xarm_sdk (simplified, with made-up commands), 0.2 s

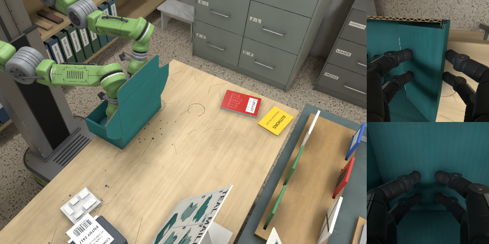R 546 -46 18, 1 0 -100, 1 100 0, 18, tips 19 -16 147, 18 17 147, -18 18 147, -18 -17 147. L 503 104 56, 0 -26 -96, 1 96 -26, 43, tips 18 30 146, 18 -28 145, -18 -28 145, -18 29 146. Base. Camera 1109 -557 934, -32 55 -77, 85 52 1
right.set_servo_cartesian([545.6, -46.3, 17.8, 179.8, 0.4, 179.4])
right.set_gripper_position(119)
right.move_thumb(18.7, -16.4, 146.7)
right.move_index(18.4, 17.2, 146.7)
right.move_middle(-18.4, 17.7, 146.9)
right.move_ring(-18.4, -17.5, 146.8)
left.set_servo_cartesian([503.2, 104.3, 56.2, -164.8, 0.1, 179.6])
left.set_gripper_position(287)
left.move_thumb(18.3, 30.1, 145.6)
left.move_index(18.4, -28.4, 145.3)
left.move_middle(-18.4, -28.5, 145.3)
left.move_ring(-18.4, 29.4, 145.6)
base.move(0.0, 0.0, 0.0)

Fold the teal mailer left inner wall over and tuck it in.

right.set_servo_cartesian([543.5, -47.3, 7.5, 179.8, -0.3, 179.3])
right.set_gripper_position(125)
right.move_thumb(19.1, -16.0, 146.8)
right.move_index(18.4, 18.2, 146.7)
right.move_middle(-18.4, 15.7, 145.9)
right.move_ring(-18.4, -15.7, 146.8)
left.set_servo_cartesian([504.0, 104.4, 42.4, -173.9, -0.1, 179.6])
left.set_gripper_position(243)
left.move_thumb(18.3, 26.8, 145.7)
left.move_index(18.4, -25.2, 145.3)
left.move_middle(-18.4, -25.3, 145.4)
left.move_ring(-18.4, 23.2, 145.4)
base.move(0.0, -0.1, 0.0)
